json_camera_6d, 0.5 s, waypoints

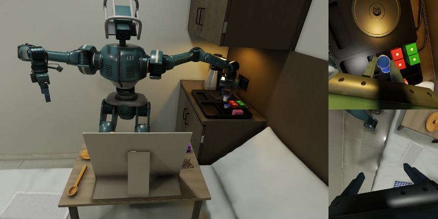R -601 -73 1023, -7 89 45, 59 40 -70, 110. L 412 -92 1337, 2 78 63, 91 24 -33, 35. Base. Camera 1494, 7 -89 -45
{"right": {"position": [-0.601, -0.073, 1.023], "rotation": [0.802, -0.220, 0.556, 0.594, 0.399, -0.699], "gripper": 0.110}, "left": {"position": [0.412, -0.092, 1.337], "rotation": [0.406, -0.580, 0.706, 0.914, 0.243, -0.326], "gripper": 0.035}, "base": [0.000, 0.000, 0.000]}

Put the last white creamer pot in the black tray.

{"right": {"position": [-0.601, -0.073, 1.023], "rotation": [0.802, -0.221, 0.555, 0.593, 0.399, -0.700], "gripper": 0.110}, "left": {"position": [0.409, -0.058, 1.355], "rotation": [0.407, -0.579, 0.706, 0.913, 0.243, -0.327], "gripper": 0.034}, "base": [0.000, 0.000, 0.000]}
